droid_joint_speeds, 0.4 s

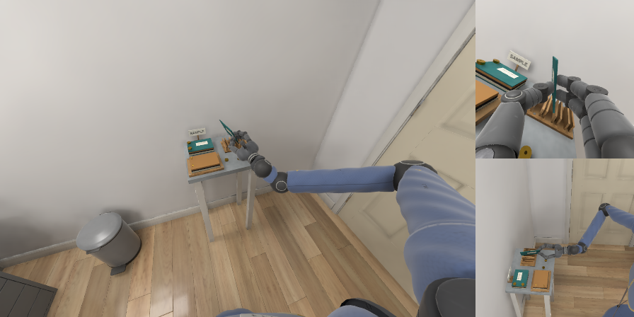R joints 64 50 -96 122 44 -43 115, 850 -96 125, 94 33 1, 29 -86 42, 0, tips 0 -10 176, 15 10 178, -15 10 178. Torso joints 563. Base. Camera 139 -17 588, 75 -10 -65, -13 -99 0

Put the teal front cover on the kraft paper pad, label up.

[0.36, 0.19, -0.24, 0.00, -0.58, 0.48, -1.01, 1.00, 0.000, 0.000, 0.000, 0.000, 0.000, 0.000, 0.000, 0.000, 0.000, -0.004, 0.000, 0.000, 0.000]
